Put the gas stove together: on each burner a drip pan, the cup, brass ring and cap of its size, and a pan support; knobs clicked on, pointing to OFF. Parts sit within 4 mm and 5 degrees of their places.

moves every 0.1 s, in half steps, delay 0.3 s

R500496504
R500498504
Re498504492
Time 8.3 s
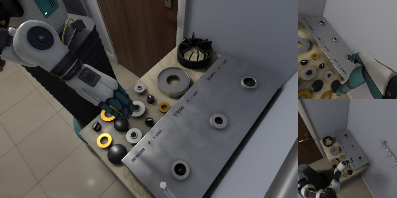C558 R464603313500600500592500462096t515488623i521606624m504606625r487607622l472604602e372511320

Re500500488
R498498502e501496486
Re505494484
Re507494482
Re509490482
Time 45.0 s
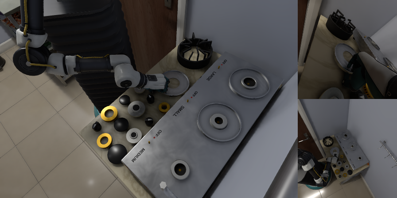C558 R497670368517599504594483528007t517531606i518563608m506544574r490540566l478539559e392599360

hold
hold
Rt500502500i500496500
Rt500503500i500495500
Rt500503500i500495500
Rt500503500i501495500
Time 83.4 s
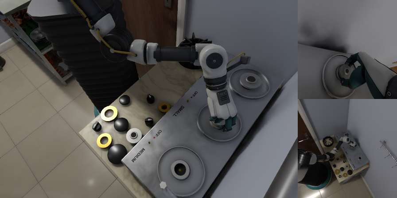C558 R548644316500600498529499404043t515517624i524576626m507576625r490543556l478542551e464599369

Rt501508499i500496499m500496499
R498494502t500501500i500499500m500499500
R496476502t500498500i500502500m500502500
R492456504500502500500t500496500i500504500m500504500
R468452511500506500500t500490500i500511500m500510500r500499502l500499501
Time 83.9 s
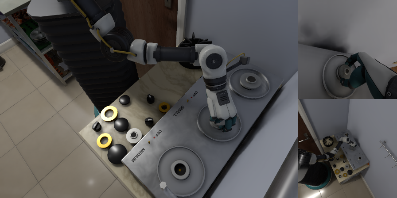C558 R548644316500600498529498404044t515517624i524576625m507576625r490543556l478542551e464599369

R439466522500512500500t500479500i500521500m500521500r500497503l501497503
R403482532500520500500t500481500i500519500m500519500r500498506l500499504
R383490538500524500500r500499504l500499503
R371502543500524500500l501499505
R369512543500524502500r500500502
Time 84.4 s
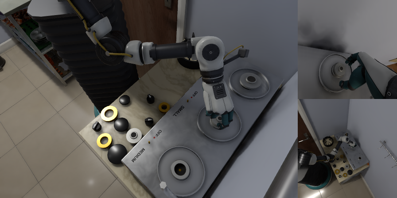C558 R539637319500600498523498403078t515500625i524594626m507593626r490541558l478540553e453602365

R371520541500522502500r500500502l501500504
R375526539502522502500r500500502l500500502
R373534537502522502500r500500502
R375538533500522500500r500500502
R375542529500522500500r500500502
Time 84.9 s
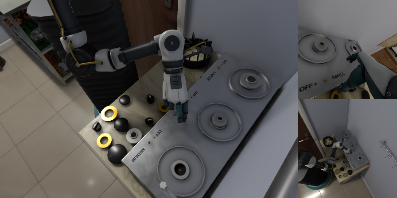C558 R507639329500600498503498400092t515493624i524600626m507600625r490540563l479539559e424606360

R375542527500524502500
R375540523502526502500
R377538518502528500500
R374534513500532500500
R376528510500534502500
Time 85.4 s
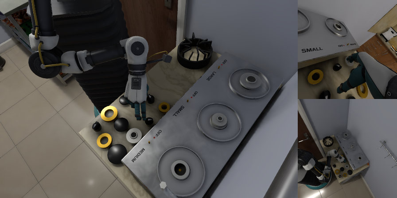C558 R474650336500600498482498402092t515493624i524600626m507600625r490540566l479539560e395600359

R396518506500530502500
R422510501500524502500
R456504500500514502500
hold
hold
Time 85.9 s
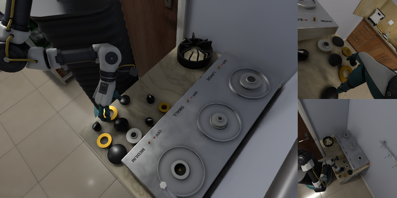C558 R443657338500600498456498410092t515493625i524600626m507600625r490540566l479539560e377586355

R504496504
hold
R504508504t500504500i500496500m500495500
R506528504
R508538506i500496499m500495500
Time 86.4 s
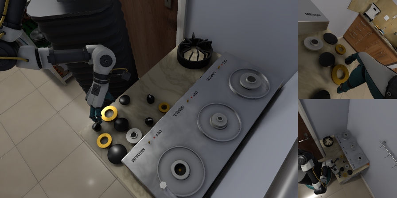C558 R440658338499600499453498412092t515493625i524600626m507600625r490540566l479539560e377585354

R506534504t500503499i500497499m500497500
R502522502t500502500i500499500m500499500
R502510502t500505501i500498501m500496500r500500499
Rt500502500i500498500m500499500r500500501
Rr500500501
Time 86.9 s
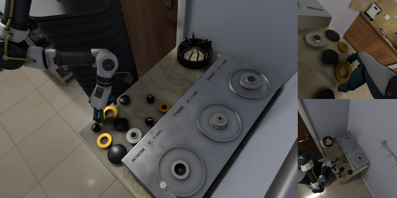C558 R441665338499600499453498412080t515498624i524594625m507594625r490540566l479539560e377592362

Rr500500501
hold
Rr500500499
hold
R504496502
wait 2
R502498502
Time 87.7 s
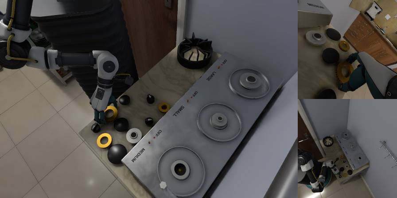C558 R441666338499600499453498412077t515501624i524592625m507593625r490540566l479539559e377592363

hold
Rt500505500i500494500m500495500
hold
Rt500505500i500494500m500499500
Rt500502500i500498500m500499500
Rt500508500i500496500m500496500r500500499l500500499
Rt500514500i499493500m500493499r500500497l501500497
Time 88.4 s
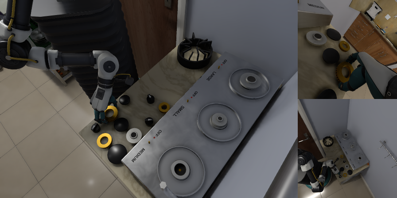C558 R441666338499600499453498412070t515504624i524588625m507590625r490540566l479539559e378592362

R502496502t500517499i499491500m499492499
R502486502t501517500r500500497l501501497
R506474504t501518499i499490500m500491499r500500497l501501497
R528466511500492500500
R557462518500482500500r500500497l500500498
R589460527498472500500
R611458532498464500500r500501497l500500498
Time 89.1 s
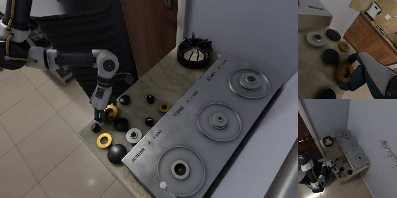C558 R442663339499600499453498412067t515506624i524587625m506588625r490540561l479540555e378592361

R621458532500462500500
R623460530500462500500
R623460528500460500500r500501499l500501499
R623460526500460500500
R623460524500460498500
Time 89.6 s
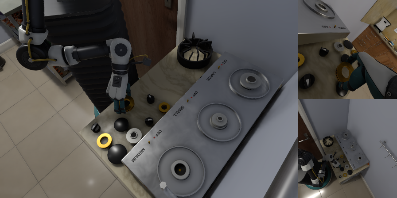C558 R467653345499600498479498402067t515506624i524587625m506588625r490541558l479540552e394607374

R625460524500460498500r499501499l500501499
R625460520500460500500
R627462517500460500500
R625464516500460498500
R623466516500460498500
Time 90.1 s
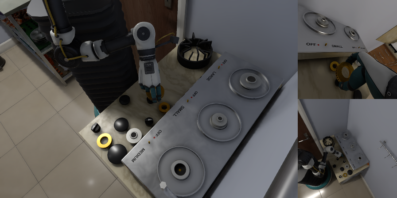C558 R499644351500600498515498401067t515506624i524587625m506588625r490542556l478541551e420615383

R627466513500458498500
R626470511500458498500
R624476510500460498500
R628480507500460498500
R628486505500462498500
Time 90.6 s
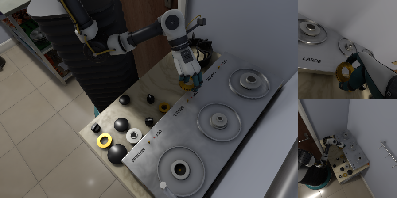C558 R535635355501600499553499415067t515506624i524587625m506588625r490542556l478542551e446613386

R628494505500462498500
R618504504500464498500
R610510502500466498500
R594516503500472498500
R576520501500478498500
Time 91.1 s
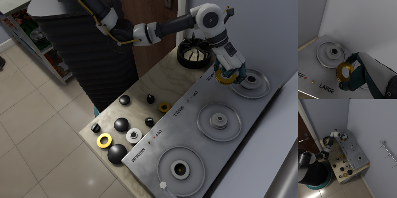C558 R566633356501600499577499436067t515506624i524587625m506588625r490542556l478542551e472600388

R546518502500486498500
R516506501
hold
hold
hold
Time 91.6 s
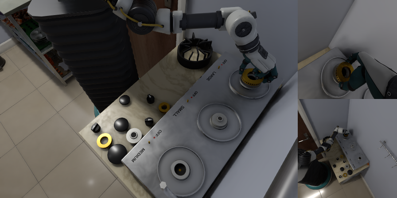C558 R586638356501600499588499453067t515506624i524587625m506588625r490542556l478542551e486586389

hold
R496496500
R494494500
hold
hold
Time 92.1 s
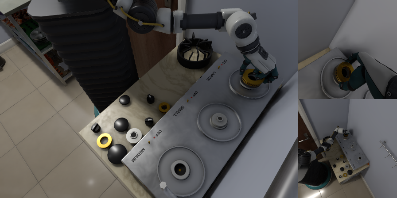C558 R586638356502600499588498452067t515506624i524587625m506588625r490542556l478542551e486587389

hold
R498496502
R498500502
R498502502
R498504502
R498504502
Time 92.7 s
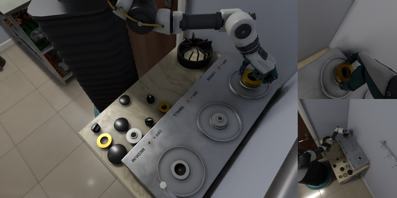C558 R585639355502600499588498452067t515506624i524587625m506588625r490542556l478542551e485587388

R496506502
R496506502
R496508502
hold
R496502500
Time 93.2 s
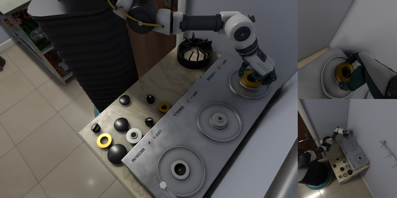C558 R585641355502600499588498452067t515506624i524587625m506588625r490542556l478542551e486587389

hold
hold
R498496502
hold
Rt499518499m500492500r500501499
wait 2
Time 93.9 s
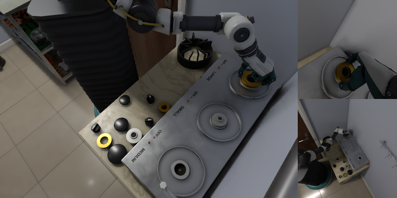C558 R586641355502600499588498452067t515505624i524587625m506588625r490542556l478542551e486587389

R496496500
hold
R496498500
R494502498
hold
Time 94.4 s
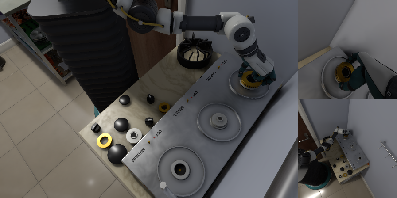C558 R586641355502600499588498452067t515505624i524587625m507588625r490543556l478542551e486587389

hold
Rt501517499i499491500
Rt500508500i500496500m500496500
R496498500t499500500i500501500m500501500
R496482500t499498500i500503500m500503500
R492464500500502500500t499496500i500504500m500504500
R474458507500512500500t500491500i499510500m500509500r500498502l500499502
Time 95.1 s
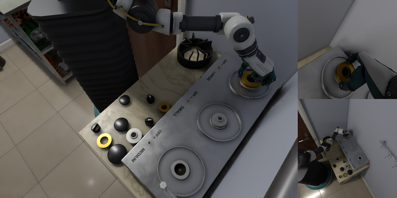C558 R585641355502600499588498452068t515505624i524587625m507588625r490543556l478542551e486587389

R448464514500526500500i499508500m500507500r500499504l500499503
R419476521500540500500t500496500r500497505l501498506
R401484524500552500500m499500500r500499506l500500504
R397502524500558500500t500501500i500499500r500500504l500500502
R401518522500560502500r500501503l500500502
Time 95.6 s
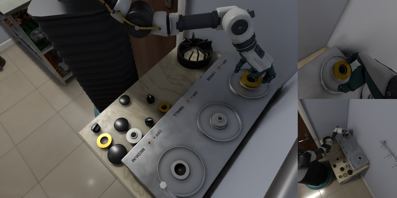C558 R576634357502600499579498438088t515495624i523598625m507598626r490541559l478540554e477596390

R407526521500560502500r500500502
R411528521500558502500r500500502
R425524519500548502500l501500501
R442516514500536502500r500500501l501500501
R468506509500520500500
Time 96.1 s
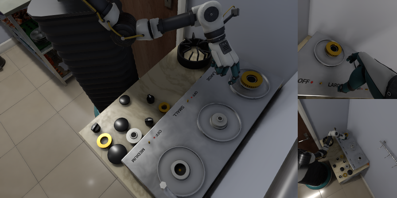C558 R553638361501600498542498409086t515496624i523597625m506597626r490541564l478540558e463607398

R488502504500508500500l500500501
Rl500499501
hold
R498496502
hold
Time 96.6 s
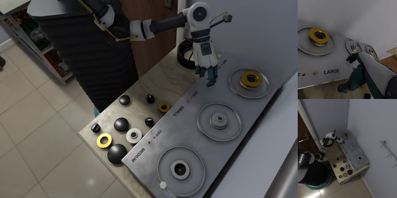C558 R543641364501600498521498402086t515496624i523597625m506597626r490541566l479540559e459609400

hold
B500500495
B500500482
B501501465
B501501450
B501501442
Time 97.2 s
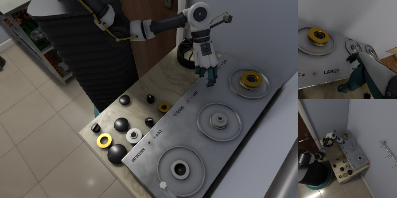C558 R542641362500600498520498402086t515496624i523597625m506597626r490540566l478539560e458609399

B502501441
B502501447
B501500461
B500500480
hold
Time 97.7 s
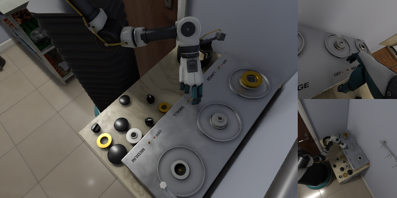C558 R524641340500600498500498400086t515496624i523597625m506597626r490540566l478539560e449609393

hold
hold
hold
hold
R496496504t500502500i500498500
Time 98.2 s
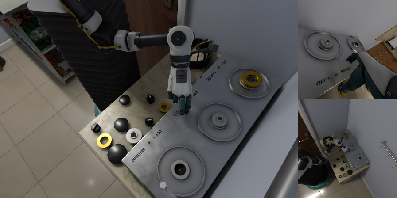C558 R518641335500600498495498400086t515496624i523597625m506597626r490540566l478539560e447609392

R478492509500508500500t500506500i500494500m500490500
R457492520500516500500
R433502534500528500500t500506500i500494500m500496500
R419518543500538500500t500502500i500499500m500500499
R427544539500544500500t500506500i500496500m500497499l500500499
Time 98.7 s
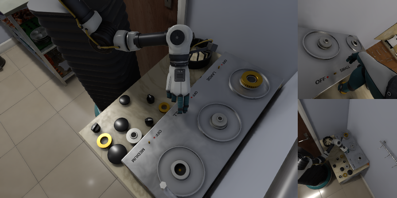C558 R514641336500600499489499401074t515501624i523592625m506590626r490540566l478539560e444610393

R451564526500542502500t500501500i500499500m501500500l501500500
R480568505500532502500t500507500i500496500m500497500
R500558490500522502500t500501500i500499500m500500501
R506532490m500499500
R502510496500504500500t500498500
